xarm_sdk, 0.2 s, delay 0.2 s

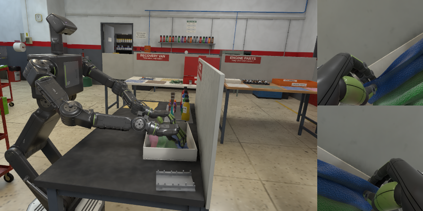R 763 -244 56, 57 16 -81, 81 8 58, 0, tips 16 42 123, 19 58 126, 4 57 126, -12 50 122, -27 52 110. L 702 -44 53, 59 -3 -81, -81 -9 -58, 2, tips 16 -44 122, 22 -60 126, 4 -60 125, -13 -55 122, -28 -56 109. Base. Camera 765 -1188 481, -12 96 -25, 99 13 4
right.set_servo_cartesian([763.3, -244.2, 55.8, 144.3, -5.0, 99.0])
right.set_gripper_position(1)
right.move_thumb(15.8, 42.1, 122.5)
right.move_index(18.8, 57.7, 126.2)
right.move_middle(3.6, 56.6, 125.5)
right.move_ring(-12.3, 49.9, 121.9)
right.move_little(-27.4, 51.6, 109.5)
left.set_servo_cartesian([701.7, -44.1, 53.0, -144.3, -4.5, -86.9])
left.set_gripper_position(14)
left.move_thumb(16.4, -43.7, 122.3)
left.move_index(22.4, -60.1, 125.7)
left.move_middle(4.1, -60.4, 125.4)
left.move_ring(-13.0, -54.6, 122.3)
left.move_little(-27.6, -55.5, 109.2)
base.move(0.0, 0.0, 0.0)

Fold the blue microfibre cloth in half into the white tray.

right.set_servo_cartesian([756.4, -246.1, 51.3, 144.2, -4.9, 98.9])
right.set_gripper_position(0)
right.move_thumb(18.7, 66.8, 110.4)
right.move_index(19.5, 37.8, 117.9)
right.move_middle(4.2, 47.7, 121.8)
right.move_little(-27.3, 51.6, 109.5)
left.set_servo_cartesian([694.7, -43.7, 48.5, -144.8, -4.8, -86.9])
left.set_gripper_position(0)
left.move_thumb(18.6, -66.7, 110.4)
left.move_index(19.9, -42.5, 118.8)
left.move_middle(4.3, -51.5, 121.3)
left.move_ring(-12.8, -53.6, 122.0)
left.move_little(-27.5, -55.5, 109.3)
base.move(0.0, -0.1, 0.0)
